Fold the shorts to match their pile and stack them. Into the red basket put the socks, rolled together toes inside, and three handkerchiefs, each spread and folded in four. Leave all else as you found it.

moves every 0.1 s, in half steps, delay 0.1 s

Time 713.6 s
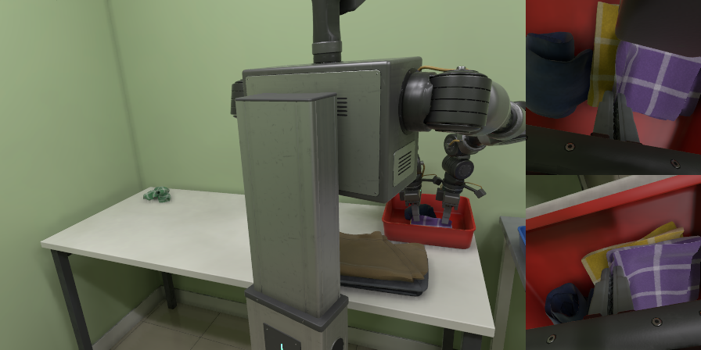C517 R651651545494599513458509410003e655552482 L630651555518598502458509410003e565550555

R503502510
hold
R502500499
L500500500
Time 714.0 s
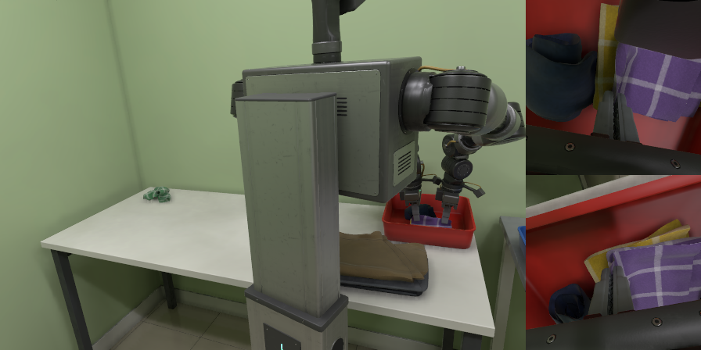C517 R651651547494599513458509410003e652552485 L631651557518598501458509410003e565551554

hold
hold
hold
R500498500500500500521 L500500500500500500521
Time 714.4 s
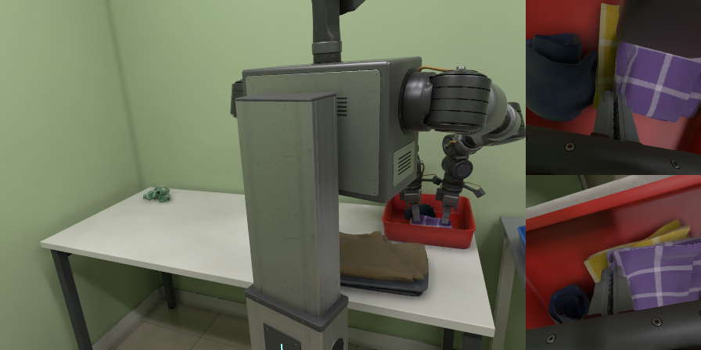C517 R652652547494599512458509410003e652552485 L631652557518598501458509410003e565551554

hold
hold
hold
hold
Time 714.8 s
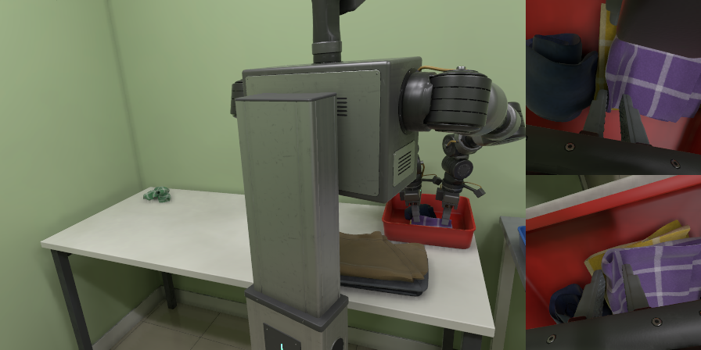C517 R652651547494599513458509410024e652552485 L631652557518598501458509410023e565551554

hold
R502496506 L501494504
R507490515 L507488515
R510482521 L510482521
R507478518 L507478518
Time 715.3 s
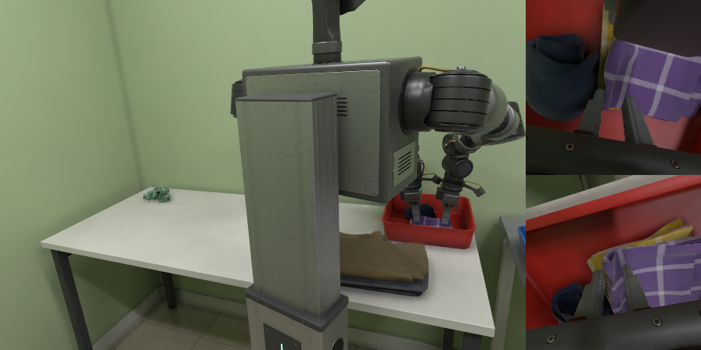C517 R652651548494599513458509410024e651552486 L631651558518598502458509409024e565550554

R505474512 L506474513
R505472509 L505472509
R502470506 L504470505
R500468500 L500466500
